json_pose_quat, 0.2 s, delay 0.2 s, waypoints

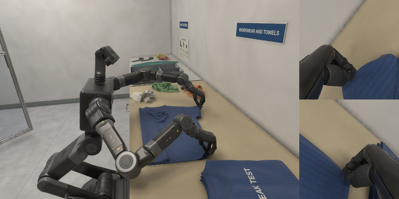R 594 -375 833, 14 0 -99, 99 -5 14, 0, tips 15 38 125, 21 51 126, 2 48 125, -12 47 122, -28 49 110. L 718 96 862, 9 -4 -100, -90 43 -10, 0, tips 12 -41 125, 22 -51 126, 2 -51 125, -13 -47 122, -27 -49 109. Base. Camera 245 -1167 1458, 9 92 -37, 99 -12 -6
{"right": {"position": [0.594, -0.375, 0.833], "rotation": [0.049, 0.723, 0.687, 0.049], "gripper": 0.000, "thumb": [0.015, 0.038, 0.125], "index": [0.021, 0.051, 0.126], "middle": [0.002, 0.048, 0.125], "ring": [-0.012, 0.047, 0.122], "little": [-0.028, 0.049, 0.110]}, "left": {"position": [0.718, 0.096, 0.862], "rotation": [0.026, -0.530, 0.847, -0.043], "gripper": 0.000, "thumb": [0.012, -0.041, 0.125], "index": [0.022, -0.051, 0.126], "middle": [0.002, -0.051, 0.125], "ring": [-0.013, -0.047, 0.122], "little": [-0.027, -0.049, 0.109]}, "base": [0.000, 0.000, 0.000]}

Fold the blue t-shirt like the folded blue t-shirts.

{"right": {"position": [0.590, -0.374, 0.837], "rotation": [0.066, 0.722, 0.686, 0.061], "gripper": 0.001, "thumb": [0.020, 0.074, 0.106], "index": [0.019, 0.028, 0.115], "middle": [0.005, 0.039, 0.120], "ring": [-0.012, 0.048, 0.122], "little": [-0.028, 0.049, 0.109]}, "left": {"position": [0.709, 0.098, 0.877], "rotation": [0.025, -0.527, 0.849, -0.041], "thumb": [0.020, -0.077, 0.106], "index": [0.019, -0.029, 0.116], "middle": [0.005, -0.042, 0.120]}}
